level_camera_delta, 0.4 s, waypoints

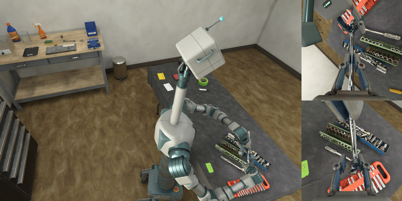R 716 1275 623, 24 66 71, 97 -12 -22, 33. L 715 1183 682, 52 85 -11, -69 49 53, 11. Base. Camera 1427, 1 71 71, 100 -1 0

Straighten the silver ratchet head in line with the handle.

R500500500500497497467 L500500500500501500489
